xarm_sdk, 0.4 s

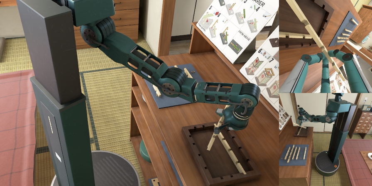R 372 -454 939, 46 55 -70, 39 58 71, 3, tips 0 -6 151, 14 8 152, -6 3 152. Base. Camera -449 -806 1724, 53 56 -64, 75 -66 4
arm.set_servo_cartesian([371.7, -454.3, 939.1, 134.3, 3.2, 143.0])
arm.set_gripper_position(15)
arm.move_thumb(0.0, -6.0, 151.0)
arm.move_index(14.2, 8.2, 152.4)
arm.move_middle(-5.5, 3.2, 152.2)
base.move(0.0, 0.0, 0.0)

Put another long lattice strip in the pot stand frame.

arm.set_servo_cartesian([352.9, -467.4, 878.3, 163.9, 7.1, 167.8])
arm.set_gripper_position(138)
arm.move_thumb(0.0, 15.0, 137.0)
arm.move_index(-16.1, -9.2, 130.1)
arm.move_middle(22.7, -13.2, 127.9)
